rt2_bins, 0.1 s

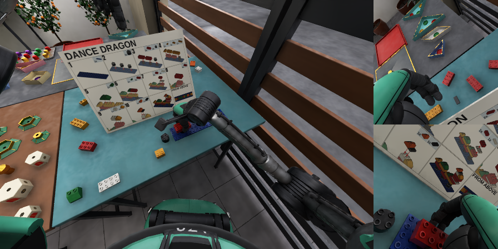R 441 42 819, 0 1 -100, 88 48 0, 26, tips 14 25 124, 24 65 125, 6 66 125, -10 43 56, -22 42 51. L 649 242 1085, -16 -9 -98, -86 -47 18, 40, tips 15 -19 124, 24 -73 125, 7 -74 126, -10 -40 65, -21 -39 59. Base. Head 3 44. Camera 161 4 1226, 57 4 -82, 5 -100 -1

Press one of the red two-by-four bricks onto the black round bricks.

0 128 128 127 128 128 128 226 129 129 128 128 128 128 128 128 128 128 128 128 128 128 128 128 128 128 128 128 128 148 128 128 128 128 128 128 128 128 128 128 128 128 128 128 128 128 128 128 128 128
